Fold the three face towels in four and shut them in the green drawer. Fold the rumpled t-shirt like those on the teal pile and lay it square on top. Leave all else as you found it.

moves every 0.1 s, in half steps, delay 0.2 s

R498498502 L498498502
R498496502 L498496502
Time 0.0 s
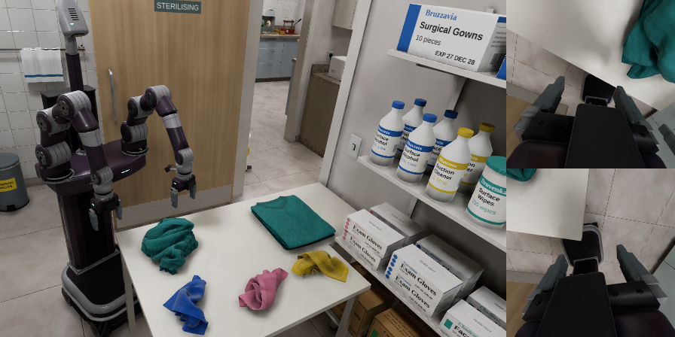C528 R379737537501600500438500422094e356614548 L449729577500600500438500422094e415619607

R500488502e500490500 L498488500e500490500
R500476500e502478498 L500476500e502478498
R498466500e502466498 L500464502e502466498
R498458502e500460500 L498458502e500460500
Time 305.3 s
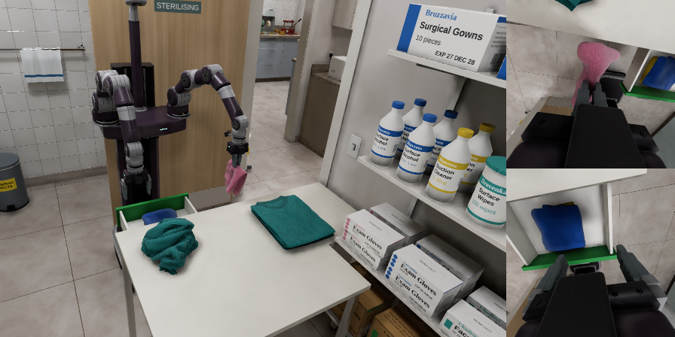C528 R396729581500600500416500445094e373613611 L503709635500600500414500449010e464605670

R529546509500504500500
R530548512498504500500
R529548509498506500500
R523550508500506500500
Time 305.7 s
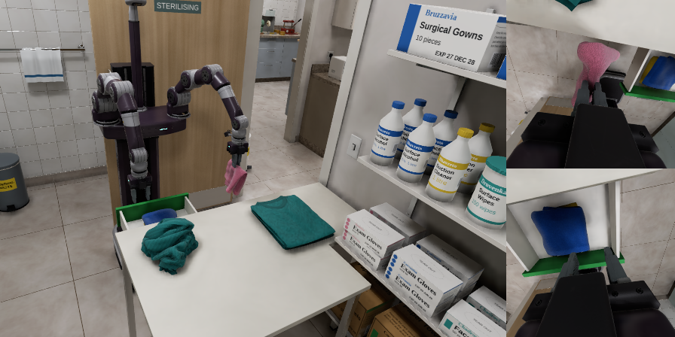C528 R401737582500600500415500447050e378620610 L503709635500600500414500449010e464605670

R519552508500504500500
R511552506
R504554503
R500556502
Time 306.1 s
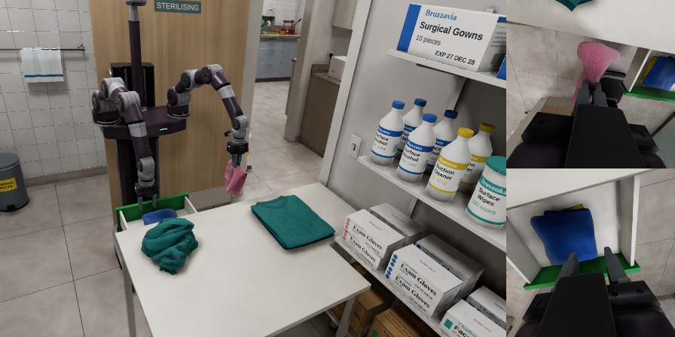C528 R407748584499600500413499450050e383631610 L503708635500600500414500449010e464605670

R500556502
R500542502
R498528502498502498500
R498512502
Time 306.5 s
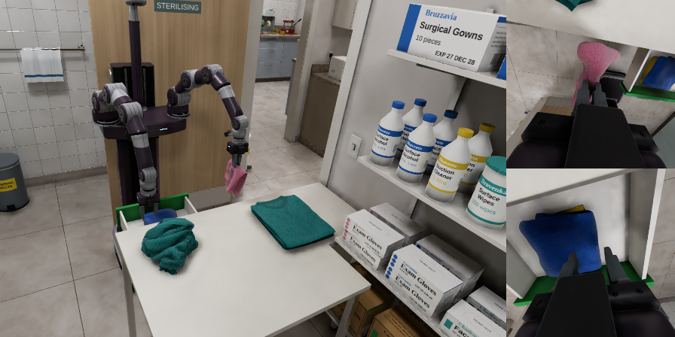C528 R407761584499600500413499450050e385642608 L503708635500600500414500449010e464605670

R498502502500500500500
hold
hold
R498500502
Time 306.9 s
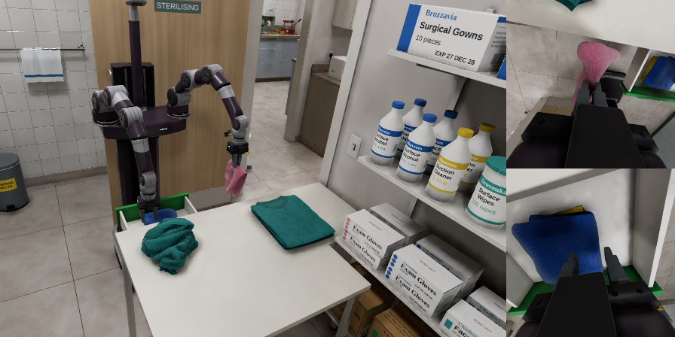C528 R407765584500600500413500451050e385646608 L503708635500600500414500449010e464605670

R498504502
R500506502
R500508500
R498510500
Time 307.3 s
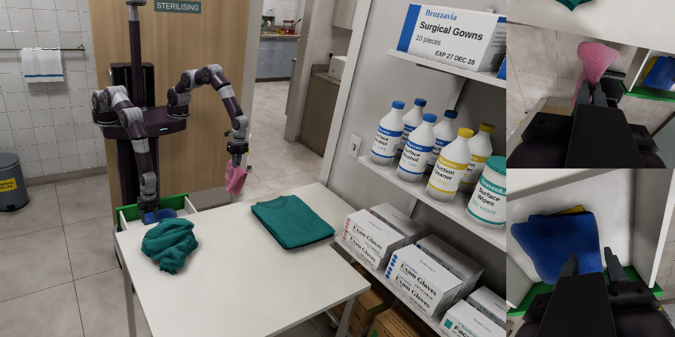C528 R408766584500600500413500451050e386647608 L503709635500600500414500449010e464605670

R498510502
R498508502
R498508502
R498510502
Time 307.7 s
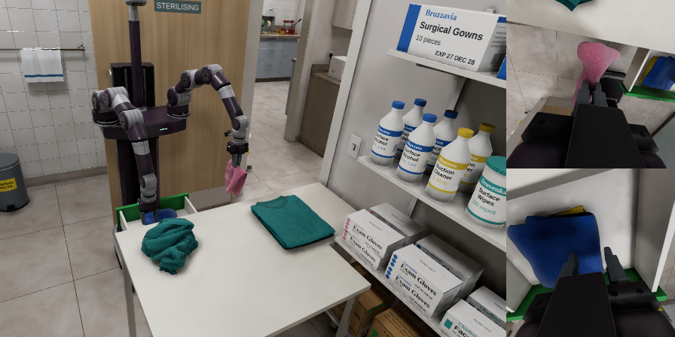C528 R408768584499600500413500451050e386648608 L503709635500600500414500449010e464605670

R498510502
R498510500
R498510500
R498510502
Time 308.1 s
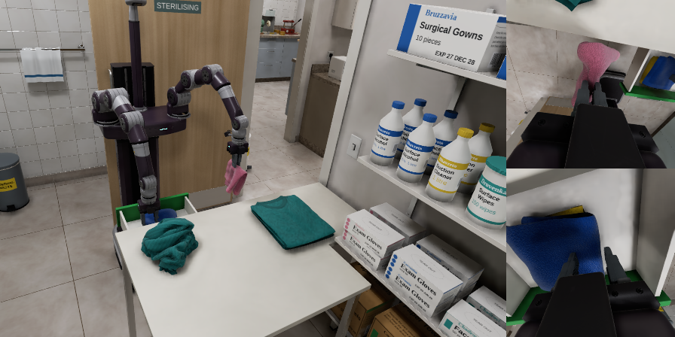C528 R408771584499600500413500451050e386651608 L503709635500600500414500449010e464605670

R500508502
R500508502
R498506502
R498498500
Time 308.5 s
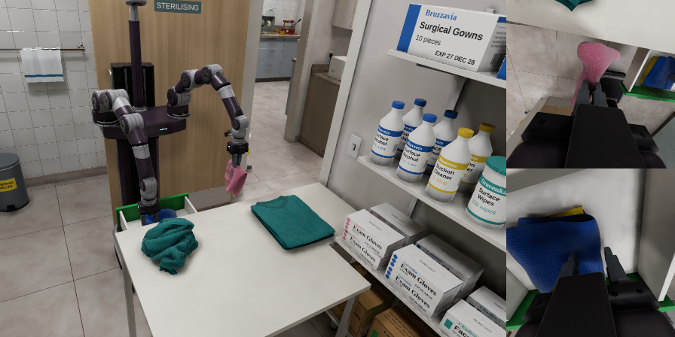C528 R408773584500600500413500451050e386653608 L503708636500600500414500449010e464605670

hold
hold
R498500502
hold
